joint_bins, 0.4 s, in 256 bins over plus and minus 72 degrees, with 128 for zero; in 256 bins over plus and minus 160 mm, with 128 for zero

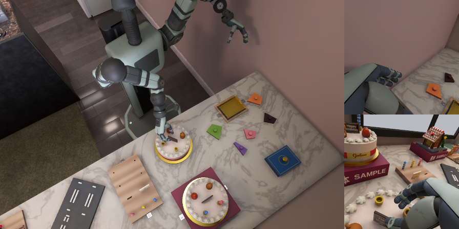R joints 143 3 45 129 67 5 99, 478 -143 147, 48 22 -85, 37 -93 -4, 24, tips 12 19 104, 19 56 105, 5 56 105, -8 35 52. L joints 160 6 -92 133 -73 -7 24, 336 450 265, 59 -48 -65, -52 -84 15, 81, tips 13 10 103, 18 -89 104, 3 -89 105, -11 -90 102. Torso joints 676. Base. Camera 799 -333 1133, -37 25 -90, 64 77 -5

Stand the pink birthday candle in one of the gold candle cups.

132 155 109 137 123 152 110 76 128 129 128 128 128 128 128 128 128 128 128 130 128 128 128 128 128 128 128 255 128 128 128 128 128 128 128 128 128 128 128 128 128 128 128 128
